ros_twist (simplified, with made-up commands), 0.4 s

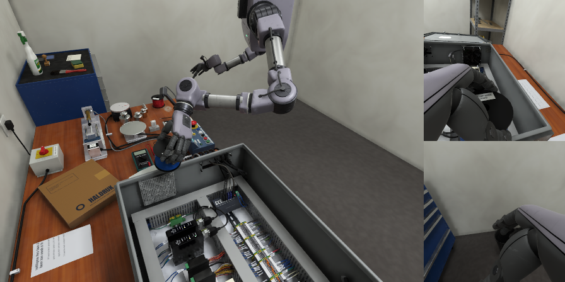R 371 -510 139, 70 9 -70, 12 -99 0, 96, tips 15 -12 123, 26 105 124, 5 106 125, -16 106 122, -40 102 103. L 426 642 324, 62 29 -73, 42 -91 0, 69, tips 16 -12 124, 25 -95 126, 5 -97 126, -15 -97 122, -37 -91 108. Base. Camera 283 1256 803, -2 -81 -59, -100 3 0

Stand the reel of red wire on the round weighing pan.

right_twist: {linear: {x: 0.000, y: 0.000, z: 0.000}, angular: {x: 0.00, y: 0.00, z: 0.00}}
right_gripper: {position: 0.096}
right_thumb: {thumb_x: 0.000, thumb_y: 0.000, thumb_z: 0.000}
right_index: {index_x: 0.000, index_y: 0.000, index_z: 0.000}
right_middle: {middle_x: 0.000, middle_y: 0.000, middle_z: 0.000}
right_ring: {ring_x: 0.000, ring_y: 0.000, ring_z: 0.000}
right_little: {little_x: 0.000, little_y: 0.000, little_z: 0.000}
left_twist: {linear: {x: 0.000, y: 0.000, z: 0.000}, angular: {x: 0.00, y: 0.00, z: 0.00}}
left_gripper: {position: 0.054}
left_thumb: {thumb_x: 0.000, thumb_y: 0.000, thumb_z: 0.000}
left_index: {index_x: 0.000, index_y: -0.002, index_z: 0.000}
left_middle: {middle_x: 0.000, middle_y: 0.000, middle_z: 0.000}
left_ring: {ring_x: 0.000, ring_y: -0.003, ring_z: 0.000}
left_little: {little_x: 0.000, little_y: 0.000, little_z: 0.000}
cmd_vel: {linear: {x: 0.024, y: -0.006}, angular: {z: 0.482}}
